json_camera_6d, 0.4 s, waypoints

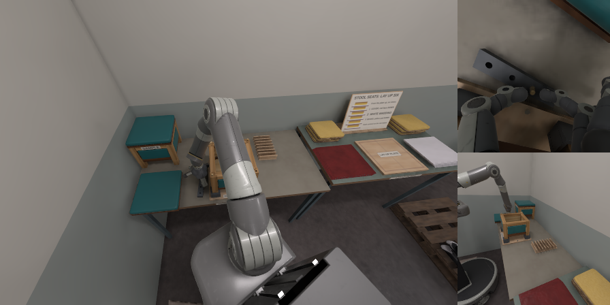R -186 186 1084, -3 62 79, -50 -69 52, 20, tips 0 -23 158, 30 124 157, 0 21 160, -30 125 157. Base. Head -32 49. Camera 969, 0 -66 -75
{"arm": {"position": [-0.186, 0.186, 1.084], "rotation": [-0.864, 0.380, -0.330, -0.502, -0.688, 0.524], "gripper": 0.020, "thumb": [0.000, -0.023, 0.158], "index": [0.030, 0.124, 0.157], "middle": [0.000, 0.021, 0.160], "ring": [-0.030, 0.125, 0.157]}, "base": [0.000, 0.000, 0.000], "head": [-0.550, 0.855]}

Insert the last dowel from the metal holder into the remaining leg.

{"arm": {"position": [-0.186, 0.192, 1.091], "rotation": [-0.864, 0.381, -0.329, -0.502, -0.690, 0.522], "gripper": 0.021, "thumb": [0.000, -0.023, 0.158], "index": [0.030, 0.124, 0.157], "middle": [0.000, 0.021, 0.160], "ring": [-0.030, 0.124, 0.157]}, "base": [0.000, 0.000, 0.000], "head": [-0.547, 0.855]}
